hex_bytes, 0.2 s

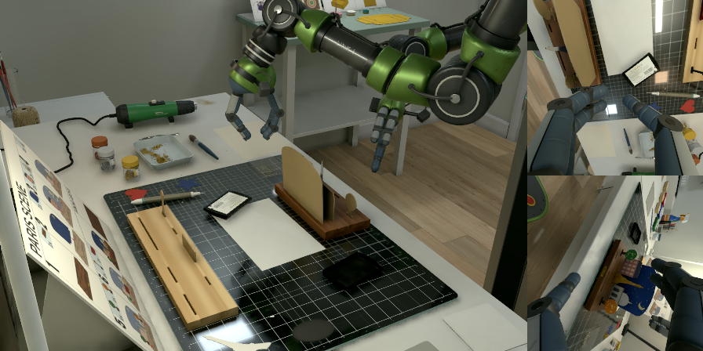R 247 532 1097, -33 54 -77, -8 -83 -55, 99, tips 0 -59 146, 12 57 146, -12 57 147. L -14 462 1047, 6 100 1, -97 6 -22, 21, tips 0 19 146, 12 -19 146, -12 -19 147. Base. Camera 634, 0 47 88, 100 0 0

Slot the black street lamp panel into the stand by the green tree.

80080080080080080035B800800800800800800800800800899A7A87E7C980E8F3D5A800800800800800800800800800800800800
